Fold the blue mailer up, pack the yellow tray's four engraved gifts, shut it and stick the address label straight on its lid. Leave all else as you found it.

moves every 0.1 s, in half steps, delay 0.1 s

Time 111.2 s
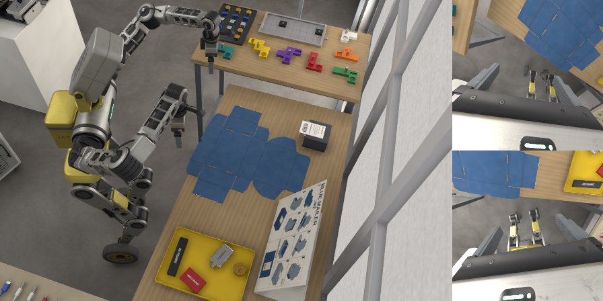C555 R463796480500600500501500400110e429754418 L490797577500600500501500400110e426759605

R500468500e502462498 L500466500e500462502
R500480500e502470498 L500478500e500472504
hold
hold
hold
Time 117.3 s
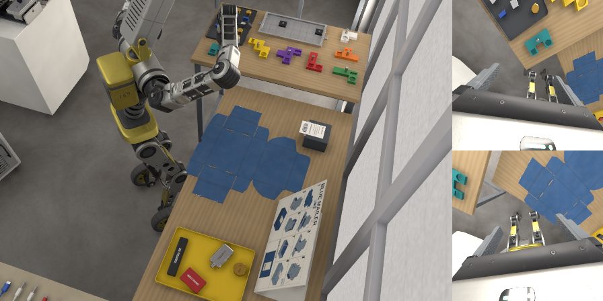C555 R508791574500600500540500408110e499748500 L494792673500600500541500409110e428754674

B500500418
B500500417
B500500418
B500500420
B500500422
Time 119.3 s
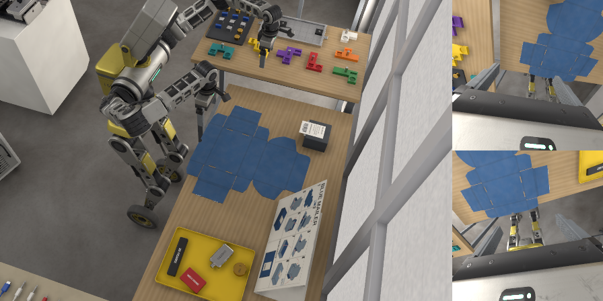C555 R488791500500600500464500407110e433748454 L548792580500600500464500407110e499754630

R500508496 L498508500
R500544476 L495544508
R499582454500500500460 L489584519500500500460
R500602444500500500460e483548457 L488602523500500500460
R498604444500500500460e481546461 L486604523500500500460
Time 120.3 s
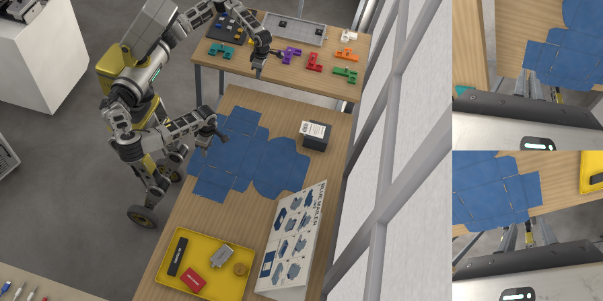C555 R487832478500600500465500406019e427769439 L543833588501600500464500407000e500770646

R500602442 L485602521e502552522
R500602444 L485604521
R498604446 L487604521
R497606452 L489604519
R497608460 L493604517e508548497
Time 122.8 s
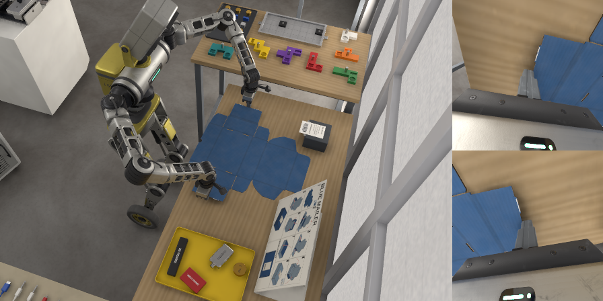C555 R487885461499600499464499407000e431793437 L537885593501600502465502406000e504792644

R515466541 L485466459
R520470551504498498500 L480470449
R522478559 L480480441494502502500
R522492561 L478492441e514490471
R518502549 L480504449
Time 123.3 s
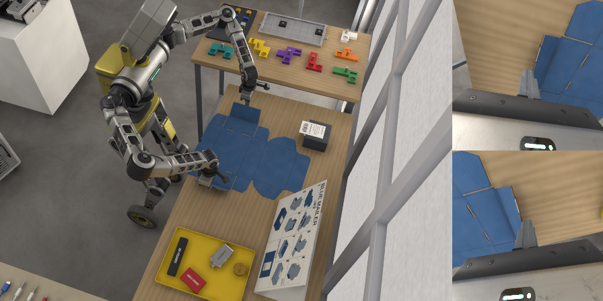C555 R491876471500600499465499406000e436790439 L534876583501600501465501406000e506788640

R510498529 L488500467
R503492508 L493496488
R495474486 L503478514
R490456469 L512458531
R488454467e465472482 L512452533
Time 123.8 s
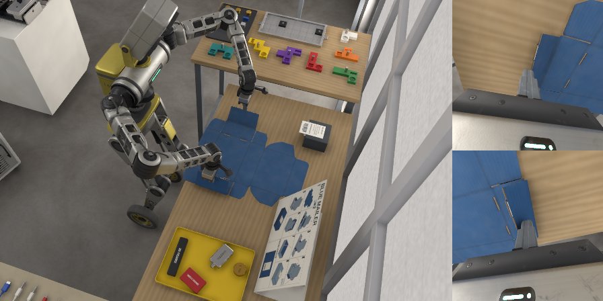C555 R492873473500600500465500406000e434788438 L533873581500600500465500406000e505786641

R494468472 L514466523
R531502482 L533502492
R570534491 L557536462
R586550498 L568550445
R588550498 L568550443
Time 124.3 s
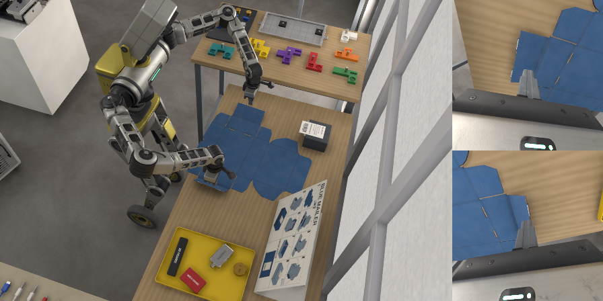C555 R500872468500600500465500406000e441790443 L542872579500600500465500406000e509789633

R586550498 L566550443
R580548498 L560546448
R550530500 L538530467
R518510501
hold
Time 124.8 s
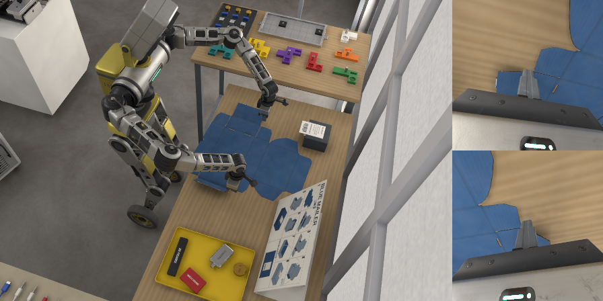C555 R518883468499600500465500406000e454799454 L556883567499600500465500406000e513797616

hold
hold
hold
R498526502500504500500 L514526495500504500500
R498550506500508500500 L525550490500508500500
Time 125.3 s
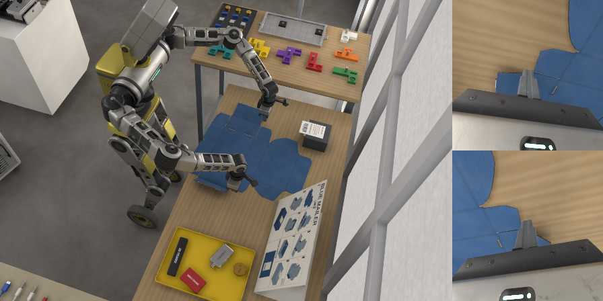C555 R519883468500600500465500407000e454800454 L556883567500600500464500407000e513799615

R500546506 L517546489
R502524504 L505524492
R505510510 L497510490
R505504514 L495504486
R505496512 L495496488
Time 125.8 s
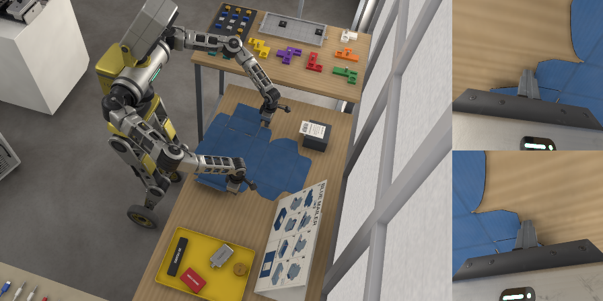C555 R519891470500600500462500408000e456804457 L559891564500600500462500408000e512804609

R503490508 L498490494
R505480510 L495480492
R505474512 L495474488
R505466516 L493466484
R505464514 L493464484
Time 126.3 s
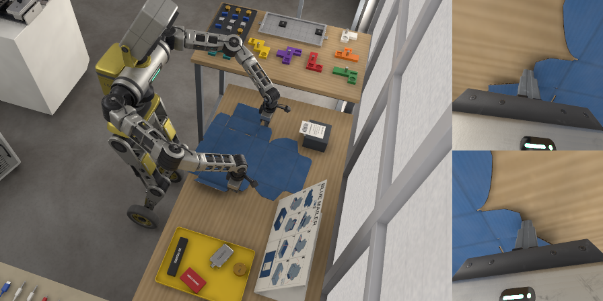C555 R519887471500600499461499408000e456801457 L558887563500600501462501408000e513801610

R500480504 L498482496
R495506488 L505506510
R493532482e500510500 L507532518
R495546488e505522508 L505546512
R502534502 L500534498
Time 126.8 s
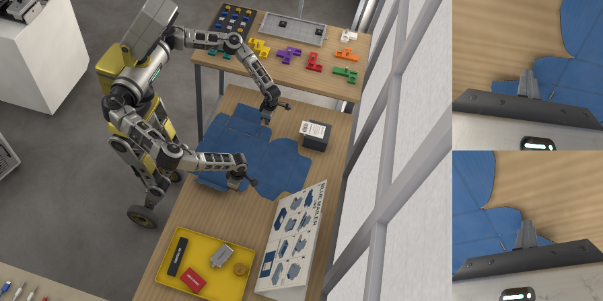C555 R519888469500600500462500408000e455802456 L559888565500600500462500408000e513803611

R505512512 L495512486
R505488514 L495490486e501486492
R505476514 L493478488
R507466518 L493464482
R510458523 L490458477
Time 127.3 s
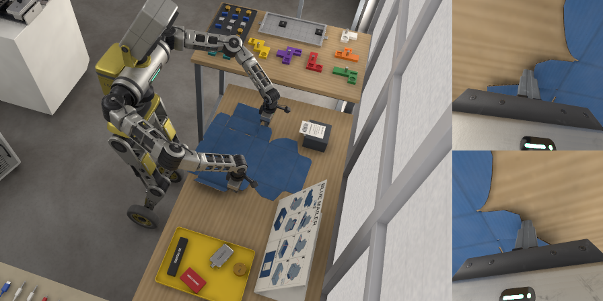C555 R520888471500600499461499408000e456801457 L558887563501600501462501408000e513800610

R512458531 L488458469
R515464535 L486466469
R517472543 L490482477
R520480551
R522492557
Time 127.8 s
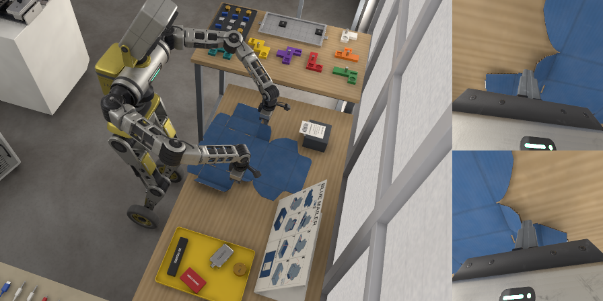C555 R523877479500600500461500408000e459796460 L556879558500600501462501408000e513796609

R522498553
R520510551504500498500
R520520549508500497500
R519530545510500495500
R517534539512500495500 L498498496
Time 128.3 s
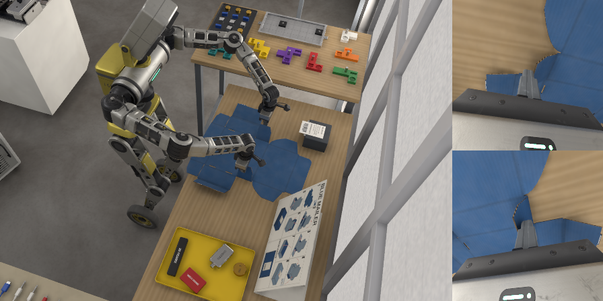C555 R529880493501600504461504408000e464801469 L556879558500600500462500408000e513796609

R512540529512500495500 L491490481
R510540521510500495500 L485482465
R505526512 L490486473
L495496490
hold
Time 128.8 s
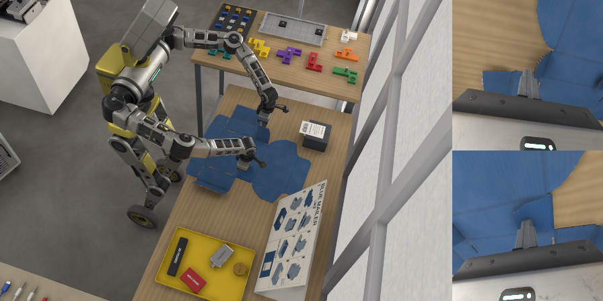C555 R531888499505599511462512408000e465807472 L554876553500600500462500408000e514795606

L500502500
hold
hold
hold
R500508500 L490500477
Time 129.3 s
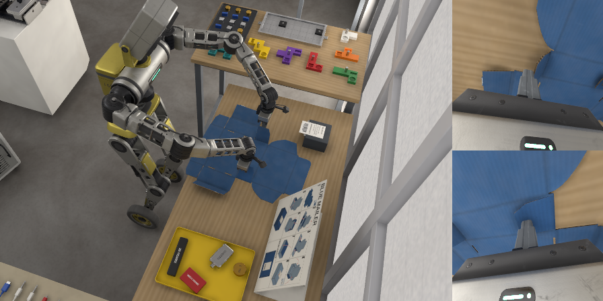C555 R531888499505599511462512408000e465807472 L554877553500600500462500408000e513795606

R502516502498500502500 L481502455
R500516502 L478512447496500502500
R500516502498500500500 L482522451492500503500
L485532455490500505500
L485536459488500505500
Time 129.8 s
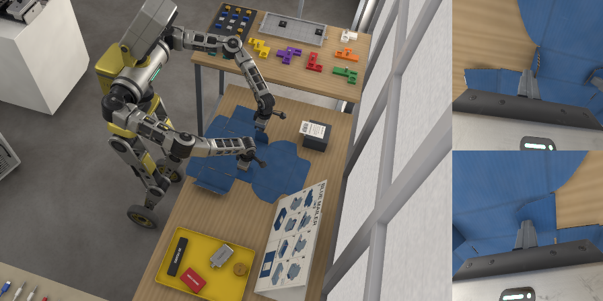C555 R531888499504599510461511408000e465807474 L549879541499600496462496408000e513799598

L488542469488500505500
L493544480492500505500
L497538488
L500526494500500498500
L502514498502500498500
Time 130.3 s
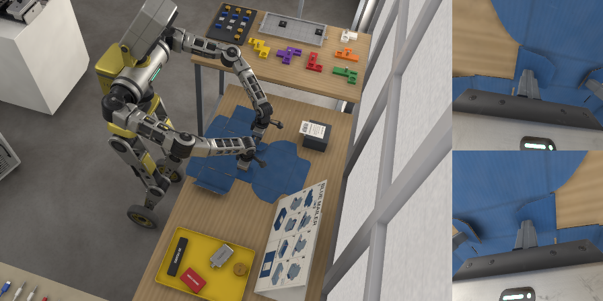C555 R531888499504599510461511408000e465807473 L546889535495599490462489408000e511806595

hold
hold
hold
hold
R500510500 L502500502
R495480490496500502500 L507470512504500500500
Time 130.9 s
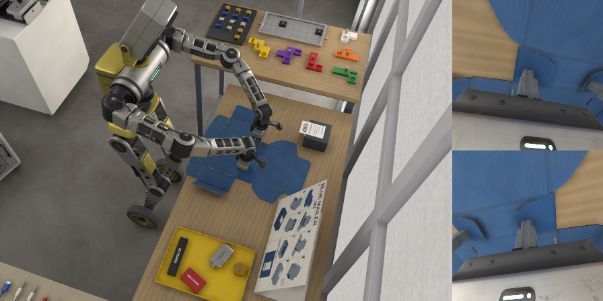C555 R531888499504599510462511408000e465807473 L546889535496599490462489408000e511806595

R490446475492500505500 L514438527508500497500
R480436451488500505500 L522434549512500493500
R469456434486500505500 L523456569516500493500
R451486427490500505500e466466440 L516484587e506470556
R429504433 L499502598
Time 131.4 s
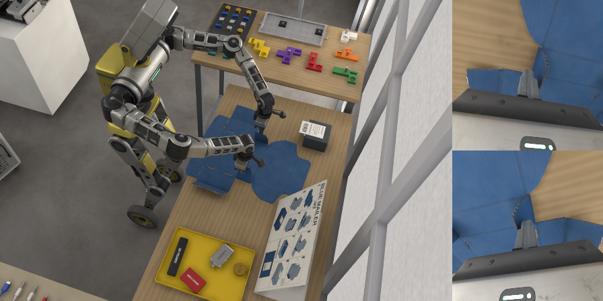C555 R524878485500600500461500408000e460797462 L551878550500600500462500408000e513795606

R405510465 L461510593
R392510498 L425510580
R387508516 L409510569
R385510522 L404510565
R385510524e451486461 L404510565e475486572
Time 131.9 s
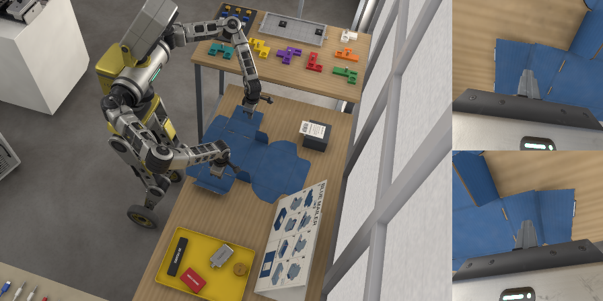C555 R495880483500600500461500408000e444792445 L532880572501600499462500408000e510790631

R385510524e454488469 L402510565e469498576
R385510524 L402510565e462514581
R393508524 L410510561e461516571
R435504515 L444506536
R478502506
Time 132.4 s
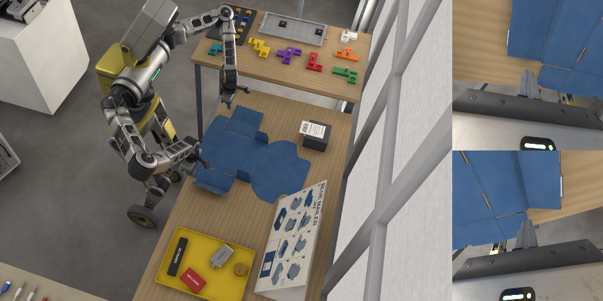C555 R468882489501600500461500408000e433791438 L510882587501600499462499408000e501792650

L498502500
hold
hold
hold
R495528486 L493526484
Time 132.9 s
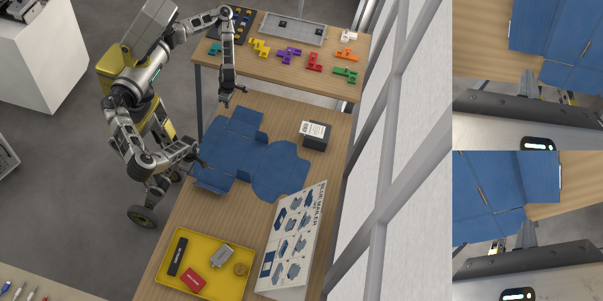C555 R468882489500600500461500408000e433791438 L509882587500600499462500408000e501792650

R488550477e475546490 L486550473
R491544483e481542493 L488544477
R498526494 L495524490
R505510508 L495512492500500500500
R505502516 L493504486
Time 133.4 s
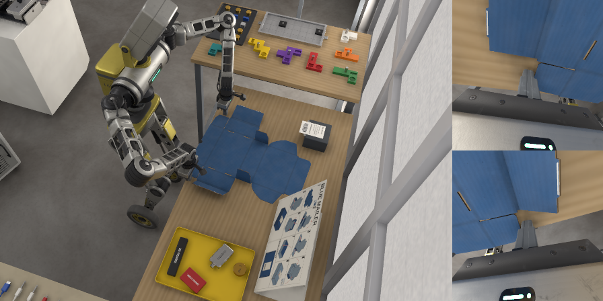C555 R467891487500600500461500408000e431798437 L507891583500600500462500408000e505797643

R505496512 L495496486
R502490506 L497490492
R505480510 L497480490
R505474512 L495472488
R507466516 L495464484
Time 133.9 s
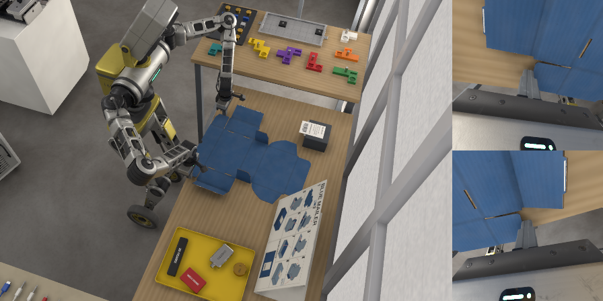C555 R467888488499600499461499408000e432796438 L506888581500600501462501408000e505795642

R507464516 L495464486
R500480504 L500482498
R495506488 L505506512
R493532482 L507532516
R495546488 L505546512
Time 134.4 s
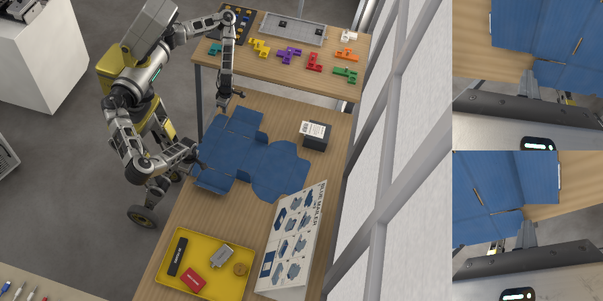C555 R467886487500600500461500408000e430796437 L507886582500600500462500408000e504795644

R500534502 L498534500
R505512514 L495512488
R507490514 L495490486
R507476512 L495476488
R507464518 L493464482
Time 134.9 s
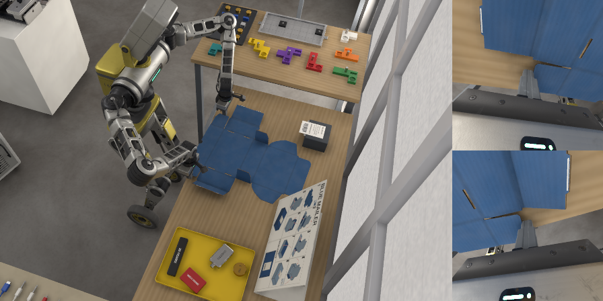C555 R468889488499600499461499408000e432797438 L506888581500600501462501408000e505796642

R510458523 L490458477e506474494
R512458529 L488458471e507480487
R512466531 L486464467e509488481
R510480521 L483472459e514492471
L480480451e517490459
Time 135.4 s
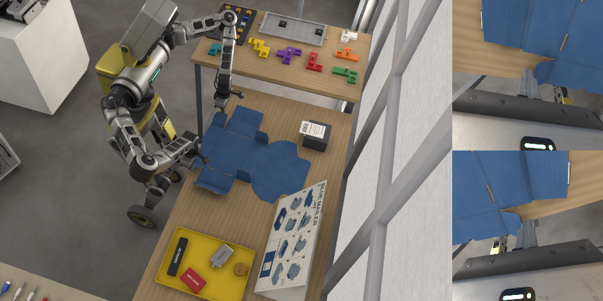C555 R470879493499600499461499408000e435793439 L503878574500600501461501408000e507791638

L478490445e521502450
L478496447e518506449
L478510449496500502500
R500500502 L481520453492500503500
L481528457488500505500
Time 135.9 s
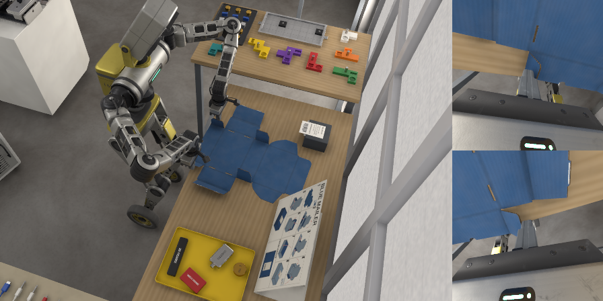C555 R470879494500600500461500408000e435793439 L497879560499600498461498408000e511794625

R500498504 L483534461488500505500
R507490520 L488540469488500505500
R515484535 L492540478490500503500
R512488527e527490516 L495526490494500502500
hold
